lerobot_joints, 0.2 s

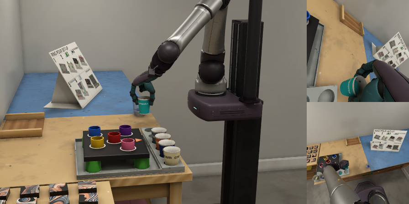R joints -76 24 -33 104 -29 66 89, 402 215 971, -15 -22 -97, 82 -58 0, 40, tips 15 18 124, 23 73 125, 6 73 125, -10 41 57, -22 41 52. Torso joints 629. Base. Camera 686 1822 1399, -19 -95 -25, -98 19 1
{"j1.pos": -76.0, "j2.pos": 23.6, "j3.pos": -33.3, "j4.pos": 103.7, "j5.pos": -29.3, "j6.pos": 65.8, "j7.pos": 89.0, "grip.pos": 42, "thumb_x.pos": 15.1, "thumb_y.pos": 17.9, "thumb_z.pos": 124.3, "index_x.pos": 23.3, "index_y.pos": 73.1, "index_z.pos": 125.2, "middle_x.pos": 6.1, "middle_y.pos": 72.8, "middle_z.pos": 125.1, "ring_x.pos": -10.3, "ring_y.pos": 41.5, "ring_z.pos": 57.4, "little_x.pos": -21.7, "little_y.pos": 41.3, "little_z.pos": 52.1, "t1.pos": 629.0, "forward.pos": 0.0, "left.pos": 0.0, "turn_left.pos": 0.0}

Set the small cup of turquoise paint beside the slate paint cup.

{"j1.pos": -79.4, "j2.pos": 29.9, "j3.pos": -30.5, "j4.pos": 97.7, "j5.pos": -25.9, "j6.pos": 67.2, "j7.pos": 90.7, "grip.pos": 26, "thumb_x.pos": 15.9, "thumb_y.pos": 23.9, "thumb_z.pos": 123.8, "index_x.pos": 22.9, "index_y.pos": 69.4, "index_z.pos": 124.7, "middle_x.pos": 6.1, "middle_y.pos": 70.8, "middle_z.pos": 124.5, "ring_x.pos": -10.5, "ring_y.pos": 41.6, "ring_z.pos": 57.3, "little_x.pos": -21.1, "little_y.pos": 40.5, "little_z.pos": 52.5, "t1.pos": 629.5, "forward.pos": -0.1, "left.pos": -0.2, "turn_left.pos": 0.0}
